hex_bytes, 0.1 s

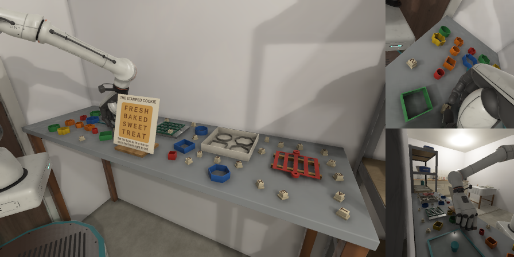R -373 356 846, 10 99 -6, -84 11 53, 5, tips 24 48 154, 25 85 157, 9 62 105, -14 57 93, -30 56 84. Base. Camera 1189, -1 39 92, 100 2 0

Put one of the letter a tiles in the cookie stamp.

801801804800800800FF78008008008077F1804800800800800800800800800800800800800
